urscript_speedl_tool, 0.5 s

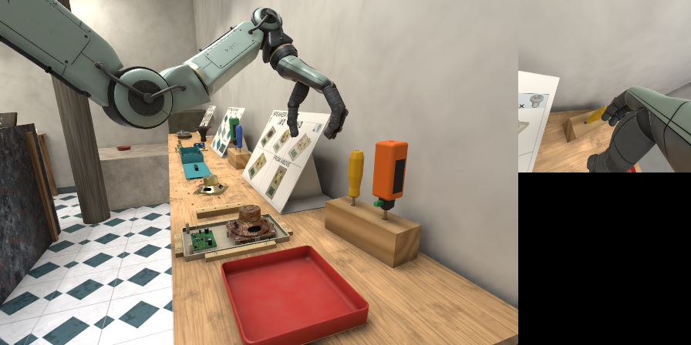R 121 74 632, -6 99 -11, 88 0 -48, 68, tips 20 12 149, 27 100 150, 5 100 150, -16 100 145. Base. Camera 310, -1 26 97, 100 4 0

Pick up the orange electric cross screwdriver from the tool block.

speedl(in_tool([-0.010, 0.050, 0.002, -0.13, -0.34, -0.61]), a=5)
rq_move(125)
set_thumb([0.000, 0.006, 0.000])
set_index([0.000, -0.002, 0.000])
set_middle([0.000, 0.002, 0.000])
set_ring([0.000, -0.004, 0.000])
set_base([0.000, 0.000, 0.000])
